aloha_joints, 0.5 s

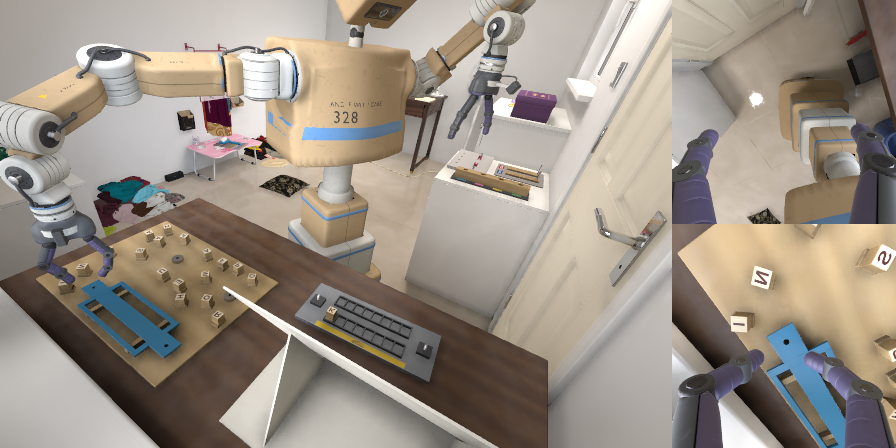R joints 89 101 -107 67 -72 9 -27, 130 -713 805, 0 1 -100, 11 99 1, 39, tips 0 -28 146, 0 28 146. L joints 149 27 -112 118 -71 47 -91, 308 200 1090, 0 0 -100, 0 -100 0, 126, tips 0 75 146, 0 -74 147. Torso joints 462. Base. Camera 802 -574 1292, -68 50 -54, 54 84 10
[2.595, 0.465, -1.959, 2.051, -1.241, 0.814, -1.593, 1.00, 0.000, 0.075, 0.146, 0.000, -0.074, 0.147, 1.547, 1.765, -1.862, 1.162, -1.259, 0.156, -0.469, 0.31, 0.000, -0.028, 0.146, 0.000, 0.028, 0.146, 0.462, 0.000, 0.000, 0.000]

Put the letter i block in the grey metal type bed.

[2.595, 0.467, -1.959, 2.053, -1.241, 0.815, -1.593, 1.00, 0.000, 0.075, 0.146, 0.000, -0.074, 0.147, 1.445, 1.662, -1.961, 0.804, -1.169, 0.380, -0.603, 0.31, 0.000, -0.029, 0.146, 0.000, 0.027, 0.146, 0.462, 0.000, 0.000, 0.000]
